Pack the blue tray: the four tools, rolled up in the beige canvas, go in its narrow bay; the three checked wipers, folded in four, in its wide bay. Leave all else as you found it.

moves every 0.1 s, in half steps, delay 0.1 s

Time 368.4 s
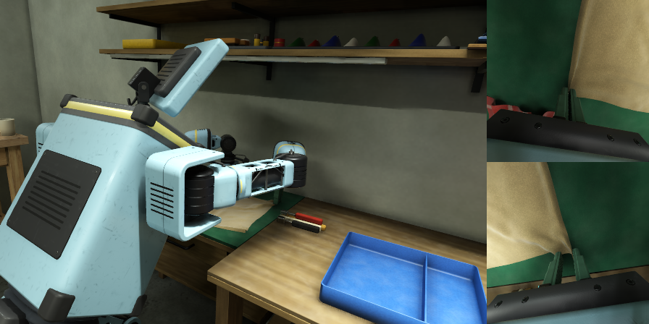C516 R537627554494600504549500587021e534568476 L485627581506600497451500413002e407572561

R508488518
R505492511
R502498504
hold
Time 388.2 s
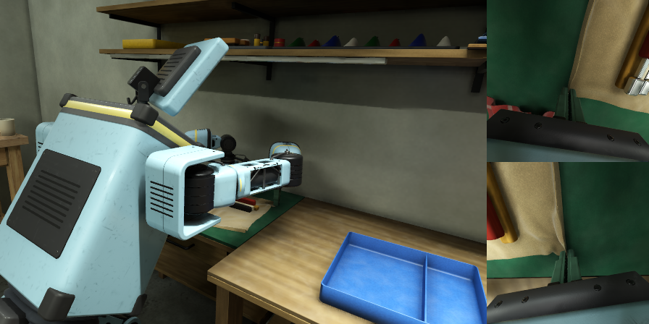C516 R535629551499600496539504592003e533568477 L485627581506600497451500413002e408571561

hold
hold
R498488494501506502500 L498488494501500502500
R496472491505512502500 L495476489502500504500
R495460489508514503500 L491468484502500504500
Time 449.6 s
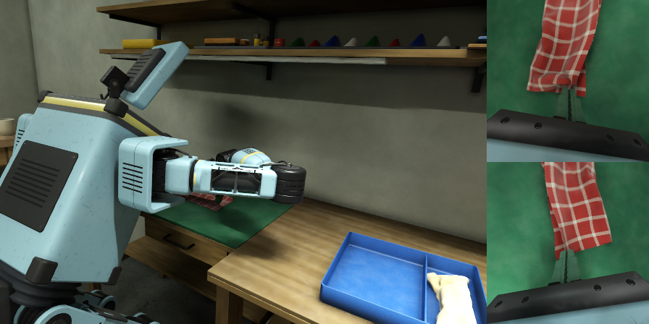C516 R476623534483589542551471581002e529571447 L424623571546589503449529419002e326585590

R497522493501504497500 L497518493504502498500e495502498
R498512496501502497500 L498510494
hold
hold
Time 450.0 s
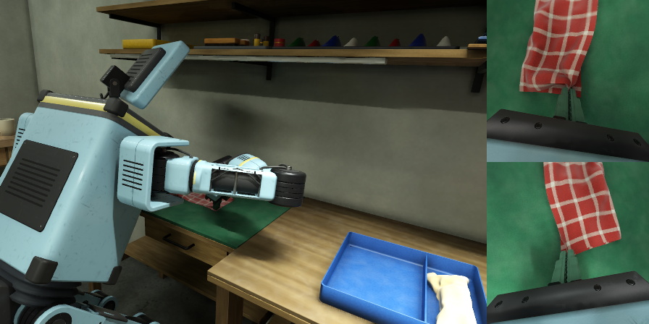C516 R475627532485589544552469579002e529572446 L424627570546589504448531420002e325585590

hold
R500498496490500498511 L496498495498498510511
R496496491482502494513 L490498487497496519513
R493498488481504495500 L487498479495496519500
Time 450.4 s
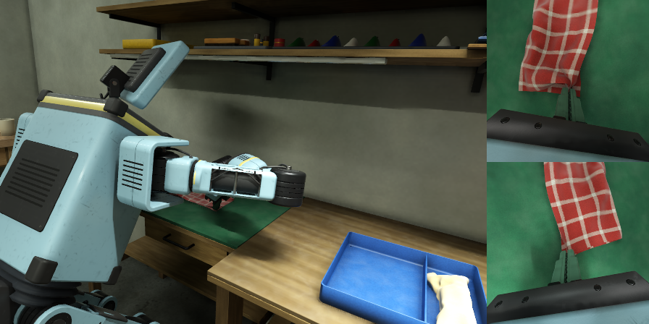C516 R475627532487591540552472581014e529571450 L423627569542591504447527419014e328584591

R491500484482504499500 L485498476494496518500
R490494482484502498500 L485496474496498517500
R493490483486502497503 L485492476497498514503
R492488486488500498500 L488488481497498512500
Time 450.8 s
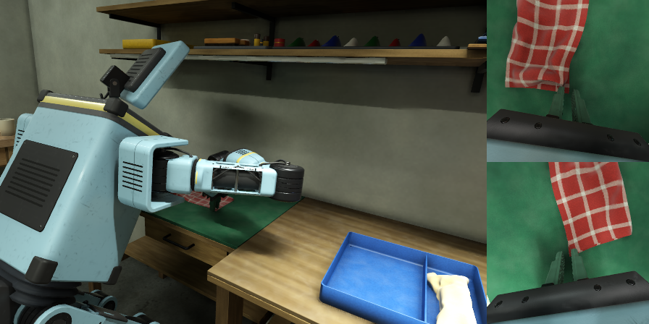C516 R473626528490595528554482582018e529569454 L420626564530596502446518418018e333582591

R493486488491500499500 L492488486498500510500
R495490493 L497492493
hold
hold
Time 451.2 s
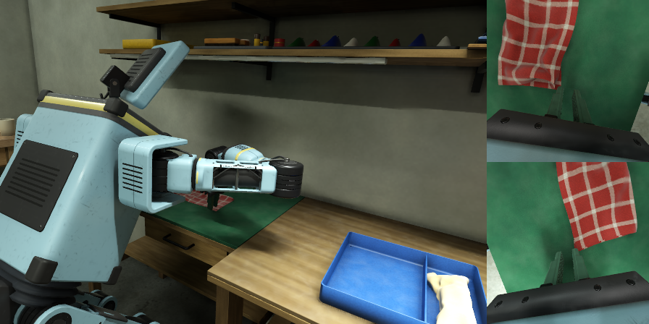C516 R472624526490597523554486583018e529568456 L418624561524597500446514417018e335581592

L498500501
R499500503500502500500 L499500503
R491496510498508501500 L505494511498506501500
R482490519496514502503e494486542 L508490525497514503503
R472484531494522502500e491484560 L513484540498522505500
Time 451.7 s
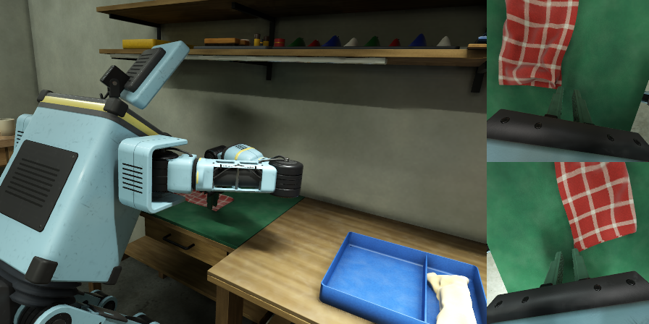C516 R470623527491597522557487581018e528567460 L419623563524597499443513419018e335580592

R464480539491528504500 L515480550499528507500
R460478543491532504500 L517478556499530509500
R458478544491534504503 L518478558498532510500
R458478544491532504500 L519478559497532508500
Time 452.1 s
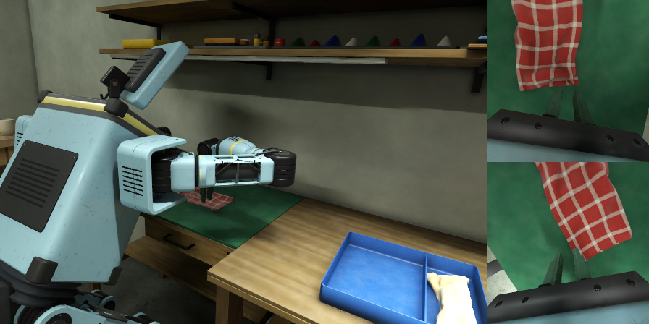C516 R462619536493598518574493567024e524565478 L422619574517598493426508433021e339576592

R459480546493532503500 L520480559497532508504
R461484547493534503500e465484567 L523482555499534509500e540474498
R464488548493534503500e462486564 L525488550501534508504
R467492546493532503500e466490553 L525494539502532506500
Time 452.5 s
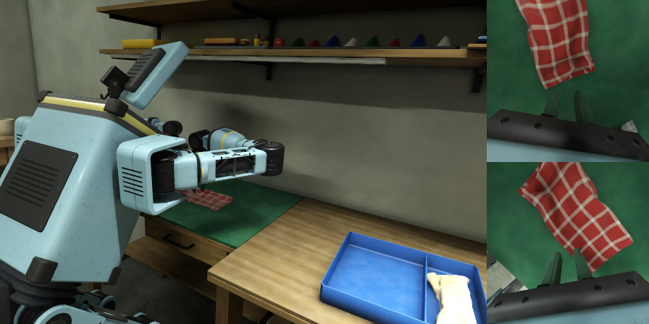C516 R453615546494599513589499546024e516562493 L427614587507599488411501454026e348571592

R471496545494532502503 L522498532503532503500
R473500544496534502500 L524498531505534502500
R475504543497534503500 L523500529506534504500
R476504547497534503500 L527502528506534504503
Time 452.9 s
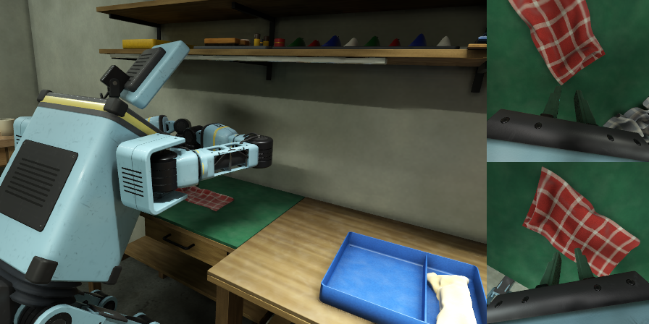C516 R447614556495599510598503522027e509561503 L432614594501599489402499478026e357569590

R476504547496534502500 L529504527505534502500
R476504547496532502500 L526504526505534502500
R477504544497532503503 L526504526505532502500
R480504539497530503500 L527504523505530502500
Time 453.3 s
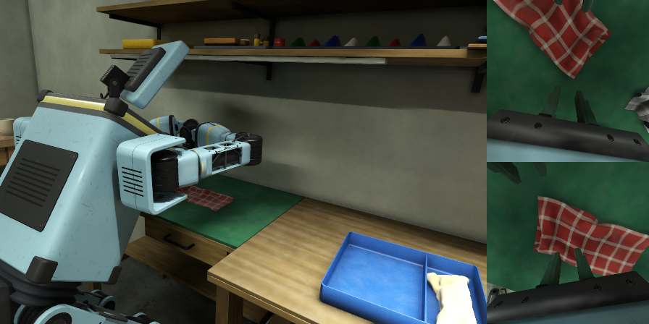C516 R441615567496600507600505496027e500562512 L438615600496600492400496504029e367568587

R482504536496526502500e468498527 L524504520505526502500
R485502530498520501500e474492520 L518502516504522500500
R487500525498518501500 L515502515504518500500
R491500519498514501500 L514500512503514501500
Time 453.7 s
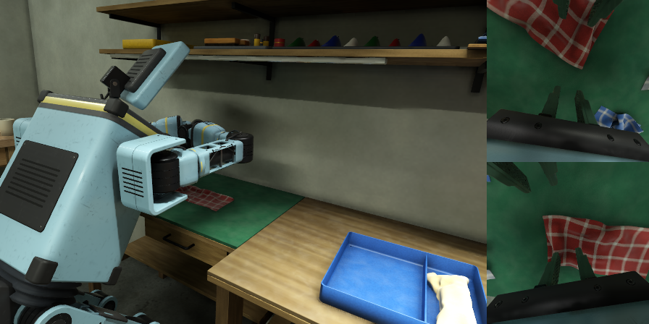C516 R438616574495600505597506477030e494561517 L443615605494600497403495523029e373567584

R493504514498510501500 L509502507501510502500
R497502508 L504500505
L503500501502502499500
hold
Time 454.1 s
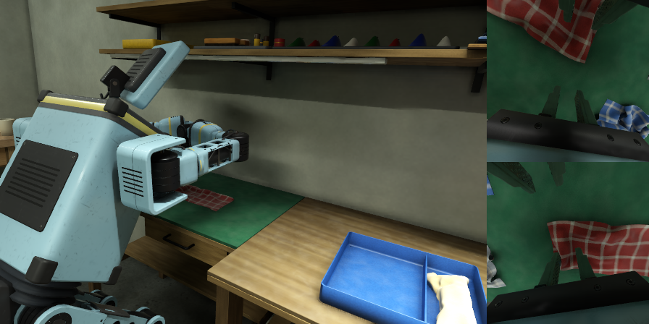C516 R436616577495600504595506471030e492562518 L445616606493600498404494529029e376566583

hold
hold
B498496496
B494489489
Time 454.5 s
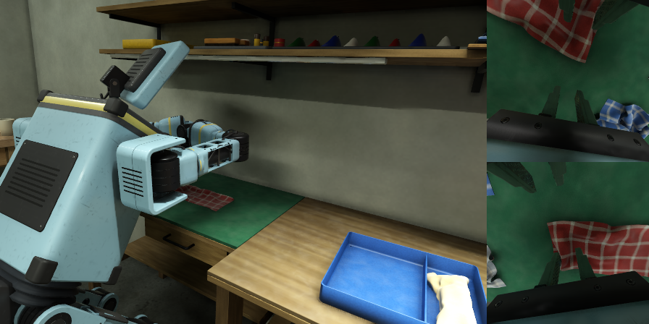C516 R437616576495600504595506470030e493562517 L445616606493600498405494529029e377566582

B490482482
B486476476
B484472471
B482469468
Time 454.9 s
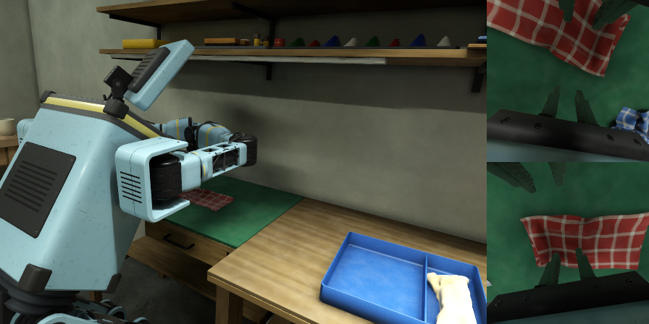C516 R451616562496600505593506464030e502562499 L461616591493600499407494536029e391566572

B482469468
B482470469
B484472471
B486476475
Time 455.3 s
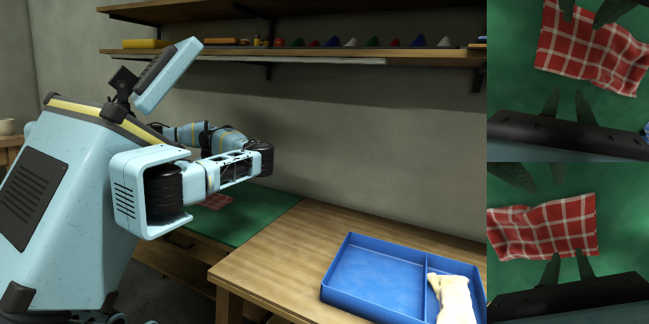C516 R468616541496600505589506455030e513562474 L481616569493600500411494545029e409566557

B490482482
B494489489
R497500503500500500500
hold
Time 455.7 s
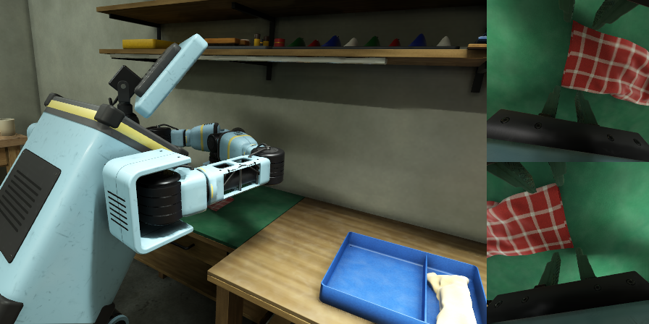C516 R474616532496600506587506452030e517562463 L489616559493600500413494548029e416566551

hold
hold
hold
R500512496499498503500 L502512499502500499500
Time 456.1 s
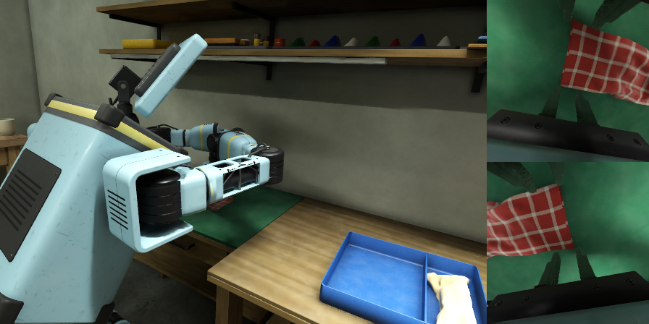C516 R474616533496600506587506452030e517562464 L488616560493600500412494548029e416566551

R500526494499496503500 L504526500504500500500
R499532492497496503500 L504534500504502500500
R497532493497496503500 L506534498504502500500
R498532494 L502532499
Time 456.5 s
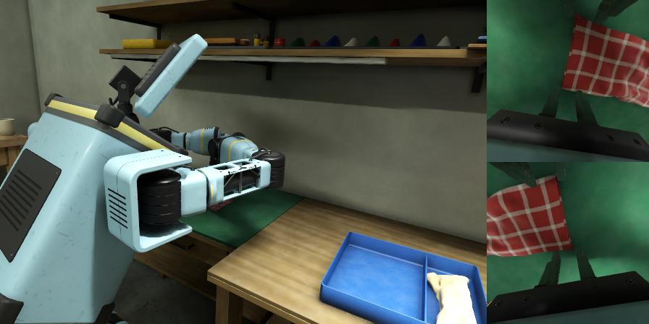C516 R474622531493600504589508454030e517566463 L489622560493600503413492549029e417570550

R498532496 L502530499502500499500
R502526499 L500526500
R500518500 L500518500
R500510500 L500510500
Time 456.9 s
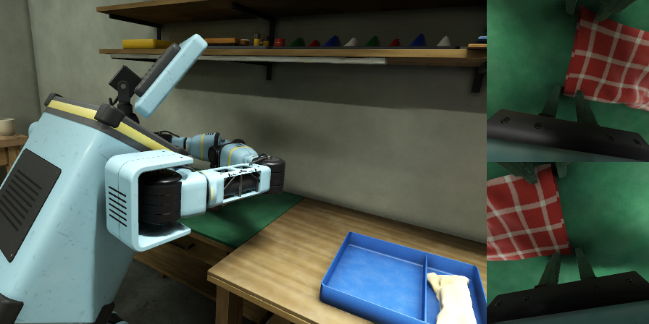C516 R474628531493600504589508454030e518569463 L489628560493600504413492548029e417573550

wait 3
R500500500
R500502500 L500502500
R500504500 L500504500
R500506500 L498506501
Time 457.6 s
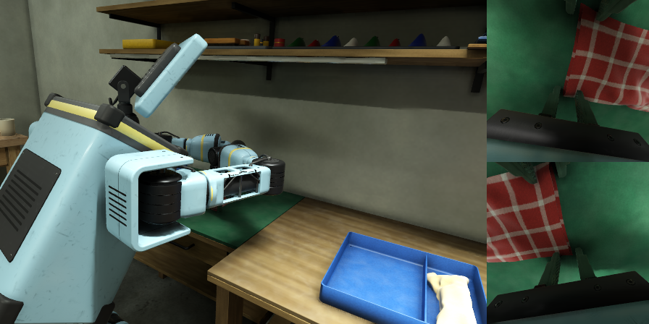C516 R474629531493600504589508454030e518570463 L489629560493600504413492548029e417573550

R500506500 L500506500
R498506501 L500506500
R498506501500500500493 L498506501500500500494
R494506502 L494506502
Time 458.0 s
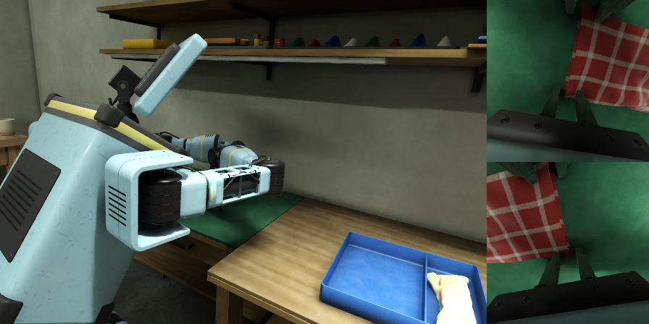C516 R474629531494600504589508454030e517570463 L489629560493600504413492548029e416573550

R491504504501500502486 L492504506501500502489
R489504505 L490504507
R492504506500500500493 L492504506501500502494
R492504506 L492504506
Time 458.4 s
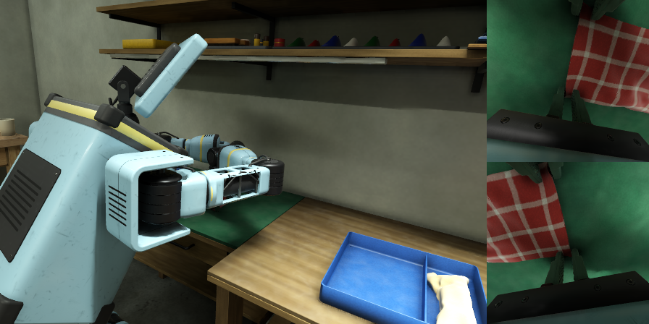C516 R473629531493600504589508454011e517570464 L488629560493600504413492549011e415574551

R489504505498498501495 L490506507500500500495
R489504505498500501495 L490504507500500500495
R489506505
hold
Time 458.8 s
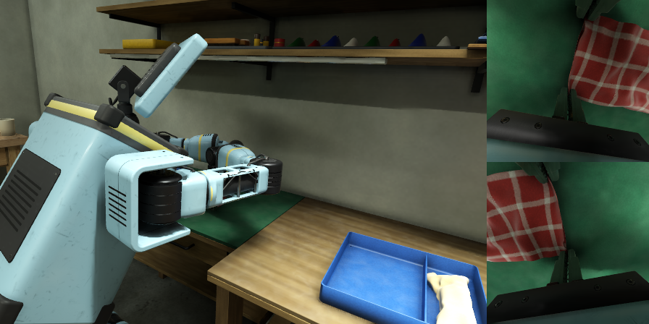C516 R471628532494600504589507454005e515570465 L487628560494600504413493549004e414574552

R494506502501498502500 L496506506
R496506502501498502490 L496506506501500502490
hold
hold
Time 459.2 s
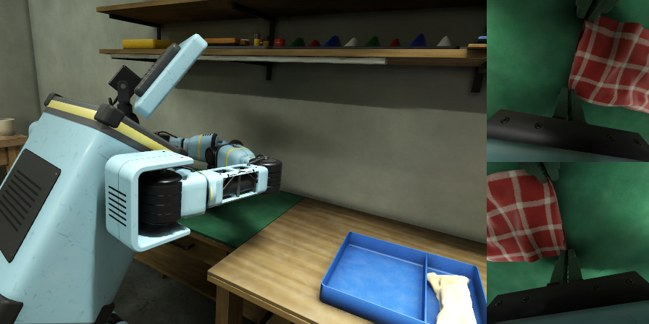C516 R471628532494600504589508455003e516570465 L487628560493600504413492549003e414573552

hold
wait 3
R491492504501500497500 L489492509496496500500
R487472505501498493500 L481474510491494499500
R485450506503496488500 L472452512487492499500
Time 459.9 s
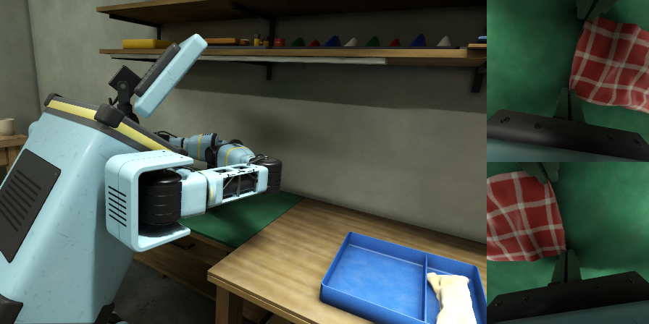C516 R470626533495600505589507455002e515568466 L485626562493600502412493547002e412573554

R486432502507494486500 L469432509482488499500
R492430497511488489500 L470428502482482499500
R498438494512480493500e510460487 L472436495483478501500
R502442490516474496500e520464476 L473442492481472501500
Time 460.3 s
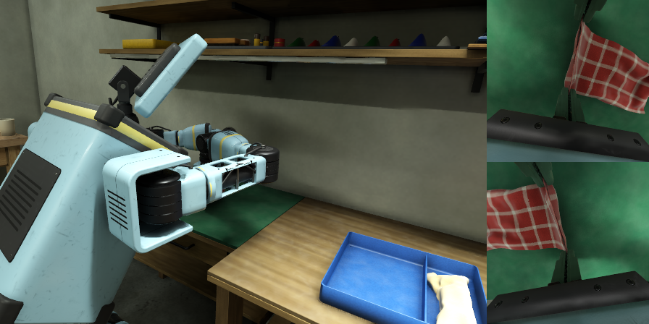C516 R468613533503599512593501462002e515559465 L479613563495599489407500538002e405568559

R505444487516470497500e526472469 L474444489482468503500e476480515
R506444484516468497500e527478467 L475444487482468503500
R508440483516466497500e528478462 L476442484482468503500e473474514
R509442481516468497500e529480460 L473442483482468503500e469470515
